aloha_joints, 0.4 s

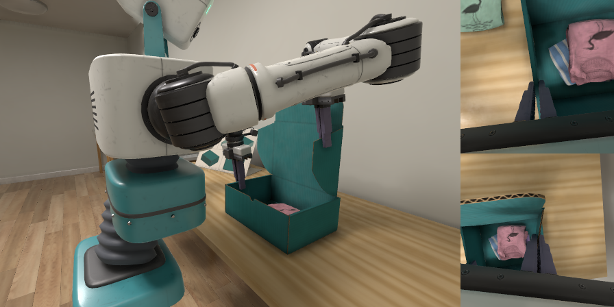R joints 108 25 -88 86 -85 98 74, 526 -118 295, 18 -5 -98, -23 -97 0, 3. L joints 66 44 -72 121 -112 97 74, 412 165 100, 16 1 -99, 3 -100 0, 9. Torso joints 373. Base. Camera -89 -558 405, 52 83 -20, 85 -53 0
[1.161, 0.765, -1.253, 2.118, -1.963, 1.701, 1.291, 0.07, 1.882, 0.445, -1.529, 1.499, -1.487, 1.714, 1.290, 0.02, 0.373, 0.000, 0.000, 0.000]

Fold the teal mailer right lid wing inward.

[1.161, 0.766, -1.253, 2.121, -1.964, 1.700, 1.290, 0.05, 1.882, 0.443, -1.529, 1.499, -1.487, 1.714, 1.292, 0.51, 0.373, 0.000, 0.000, 0.000]
